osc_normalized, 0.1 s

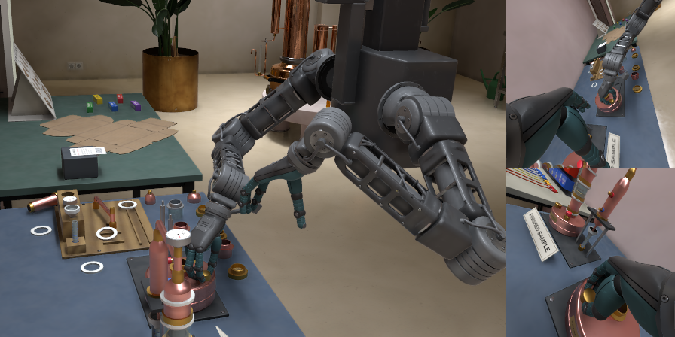R 468 75 86, 0 1 -100, 84 54 0, 21, tips 15 29 124, 24 65 125, 6 64 125, -10 42 56. L 390 299 332, 0 -1 -100, -58 82 0, 96, tips 15 12 123, 21 -106 124, 4 -106 125, -13 -107 122. Base. Camera 839 1360 851, -33 -88 -35, -94 33 5

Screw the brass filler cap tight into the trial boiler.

[-0.002, 0.001, -0.002, -0.003, 0.015, -0.212, 0.87, -0.002, -0.007, 0.007, 0.000, 0.000, 0.000, 0.000, 0.007, 0.001, 0.000, 0.011, -0.010, 0.000, 0.000, 0.000, 0.000, 0.000, 0.000, -1.00, 0.000, 0.000, 0.000, 0.000, 0.000, 0.000, 0.000, 0.000, 0.000, 0.000, 0.000, 0.000, 0.000, 0.000, 0.000]
